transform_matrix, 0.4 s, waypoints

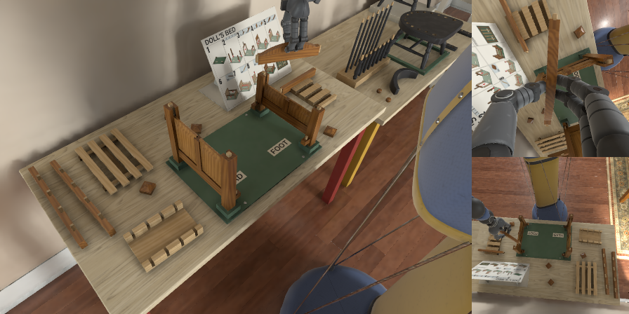R 562 -469 1094, -2 1 -100, -66 75 2, 12, tips 0 -17 176, 15 17 178, -15 17 178. Base. Camera 317 528 1694, 26 -59 -77, -91 -42 2
matrix: -0.750 -0.662 -0.018 0.562 -0.662 0.750 0.012 -0.469 0.006 0.021 -1.000 1.094; gripper: 0.012; thumb: 0.000 -0.017 0.176; index: 0.015 0.017 0.178; middle: -0.015 0.017 0.178
base: 0.000 0.000 0.000

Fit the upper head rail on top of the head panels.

matrix: -0.904 -0.427 -0.013 0.600 -0.427 0.904 0.019 -0.324 0.004 0.023 -1.000 1.109; gripper: 0.000; thumb: 0.000 0.005 0.166; index: 0.015 0.000 0.171; middle: -0.015 -0.001 0.171
